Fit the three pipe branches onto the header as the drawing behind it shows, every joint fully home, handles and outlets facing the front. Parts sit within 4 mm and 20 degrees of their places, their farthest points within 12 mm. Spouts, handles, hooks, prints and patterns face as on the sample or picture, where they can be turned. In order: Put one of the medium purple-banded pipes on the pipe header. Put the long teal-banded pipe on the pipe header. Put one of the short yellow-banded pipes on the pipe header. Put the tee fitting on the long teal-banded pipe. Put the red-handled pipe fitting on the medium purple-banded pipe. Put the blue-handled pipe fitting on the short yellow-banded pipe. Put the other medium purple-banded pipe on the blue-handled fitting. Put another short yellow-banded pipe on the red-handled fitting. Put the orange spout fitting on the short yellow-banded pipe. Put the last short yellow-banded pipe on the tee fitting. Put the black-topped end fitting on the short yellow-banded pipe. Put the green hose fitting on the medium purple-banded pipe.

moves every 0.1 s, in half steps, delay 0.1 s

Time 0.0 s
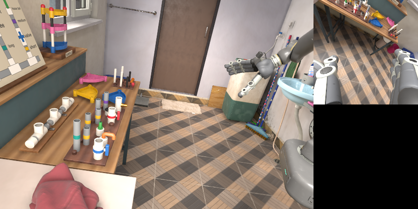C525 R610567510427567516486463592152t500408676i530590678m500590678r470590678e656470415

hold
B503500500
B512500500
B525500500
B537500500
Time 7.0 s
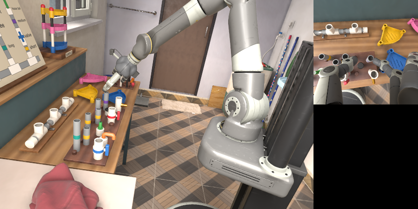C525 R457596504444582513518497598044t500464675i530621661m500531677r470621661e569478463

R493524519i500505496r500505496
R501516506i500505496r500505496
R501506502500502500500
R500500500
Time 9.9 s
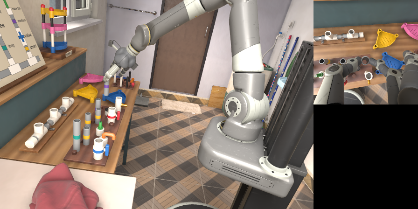C525 R455586507444582514520496598017t500478675i530608669m500518676r470608669e569476459

R456482408500496500500i500492504r500492504
R455506406500496500500
R455516404
R456518402500496500500i500497501r500497501
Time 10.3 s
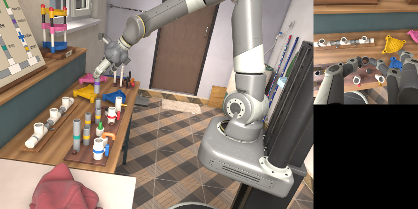C525 R446578488444582513517496598017t500478675i530598675m500518676r470598675e567474450

R456516402
R456516403500498500500e465508476
R456518402500496500500
R456518403
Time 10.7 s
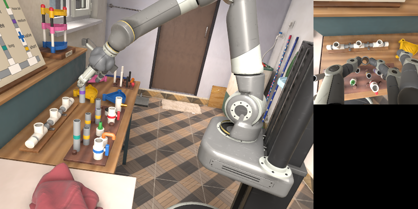C525 R436582466444582512515496599017t500478675i530595676m500518676r470595676e559475444

R456514403500498500500
R456516403500498500500
R459514415501498502500
R467512427
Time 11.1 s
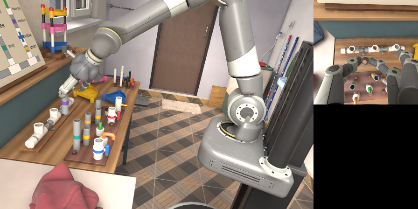C525 R426586444444582511513496599017t500478675i530595676m500518676r470595676e550478436

R477508444500498500500
R484504464
R493502484
hold
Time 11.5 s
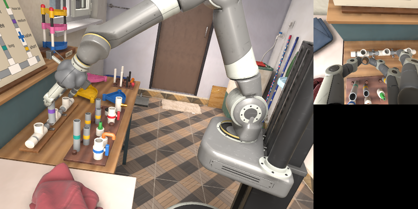C525 R420588432444582510512496599017t500478675i530595676m500518676r470595676e544481430

hold
hold
R486502502498500501500
R470502502
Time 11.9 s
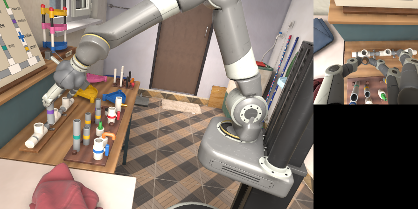C525 R420588431444582510512496599017t500478675i530595676m500518676r470595676e544481430

R454506505
R448510506498500501500
R461514507
R480516505
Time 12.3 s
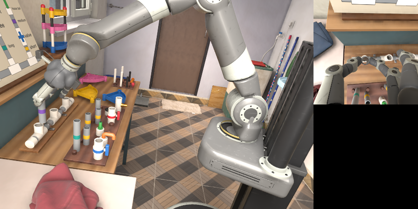C525 R411589432444582509512497599017t500478675i530595676m500518676r470595676e536485432

R494512501
R497508499
R498506501e497502508
R501506502
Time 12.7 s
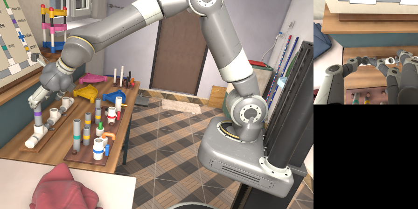C525 R408592432443582509512497599017t500478675i530595676m500518676r470595676e533487432

R501510502
R502510499
R502512499
R502514499
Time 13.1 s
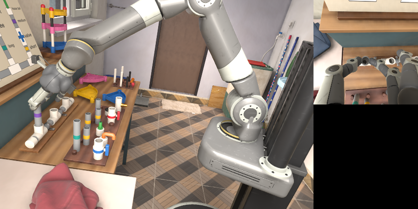C525 R408594432443582509512497599017t500478675i530595676m500518676r470595676e533488433

hold
hold
hold
R500510500
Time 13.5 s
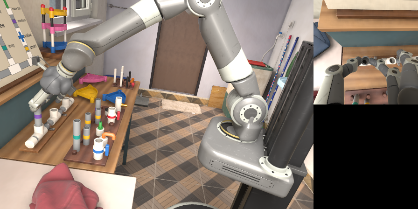C525 R408595432443582509512497599017t500478675i530595676m500518676r470595676e532488432

R500514500
R500516500
R500516500
R500516500
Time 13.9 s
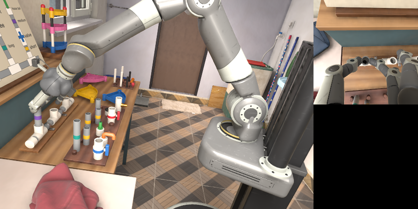C525 R408597432443582509512497599017t500478675i530595676m500518676r470595676e532489432

R499516498
R499516498
R499516498
R500516500
